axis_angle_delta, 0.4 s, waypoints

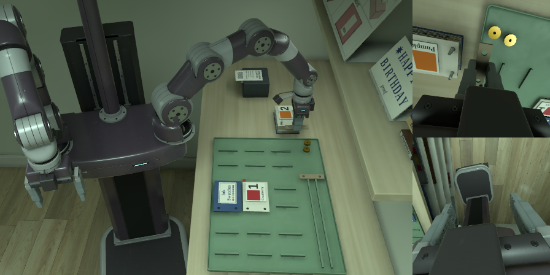R 325 -123 309, 0 0 -100, 0 -100 0, 94. L -40 646 87, 0 -1 -100, 98 -21 0, 19. Base. Camera 1040 133 1122, -72 12 -69, 18 98 -3

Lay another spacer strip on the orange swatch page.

right position: 0.1 0.0 0.0; rotation: -0.46 0.88 0.09 0.1
left position: -0.6 0.1 0.0; rotation: 0.10 0.99 0.04 0.5; gripper: 1.6
base: 0.0 0.0 0.0
